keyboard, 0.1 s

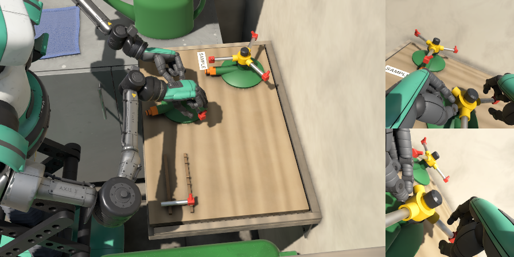R 23 1104 897, 46 87 -14, 83 -37 42, 19, tips 15 23 124, 15 71 125, 6 42 72, -10 40 64, -21 39 59. L -32 1104 997, 43 50 -75, -87 0 -50, 0, tips 15 -38 124, 16 -56 125, 6 -43 74, -10 -40 66, -21 -39 60. Base. Camera 1191, 1 80 60, 100 -1 0

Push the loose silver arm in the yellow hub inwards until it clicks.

R> d2 r2 s4 k1 q1 j4 ring 0 0 1
